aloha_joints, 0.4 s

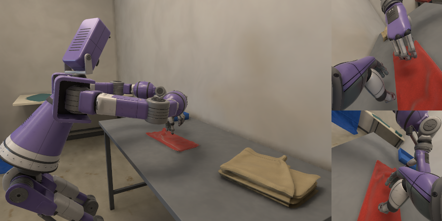R joints 111 35 -83 83 104 -60 -39, 566 -52 881, 1 0 -100, 17 99 0, 54, tips 15 12 124, 21 81 125, 4 82 125, -12 82 121. L joints 116 27 -90 65 105 -50 -35, 659 56 883, 7 -1 -100, -44 90 -4, 55, tips 15 -12 125, 21 -82 126, 4 -82 125, -13 -82 122. Torso joints 361. Base. Camera -15 -1122 1273, 45 87 -22, 89 -46 -1
[2.027, 0.478, -1.574, 1.132, 1.834, -0.871, -0.606, 0.58, 0.015, -0.012, 0.125, 0.021, -0.082, 0.126, 0.004, -0.082, 0.125, -0.013, -0.082, 0.122, 1.942, 0.616, -1.450, 1.451, 1.810, -1.043, -0.685, 0.57, 0.015, 0.012, 0.124, 0.021, 0.081, 0.125, 0.004, 0.082, 0.125, -0.012, 0.082, 0.121, 0.361, 0.000, 0.000, 0.000]

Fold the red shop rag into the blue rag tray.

[2.006, 0.369, -1.510, 0.989, 1.920, -1.019, -0.871, 0.58, 0.015, -0.011, 0.125, 0.021, -0.082, 0.126, 0.004, -0.082, 0.125, -0.013, -0.082, 0.122, 1.936, 0.561, -1.433, 1.416, 1.874, -1.125, -0.852, 0.57, 0.015, 0.011, 0.124, 0.021, 0.081, 0.125, 0.004, 0.081, 0.125, -0.012, 0.082, 0.121, 0.360, 0.000, 0.000, 0.000]
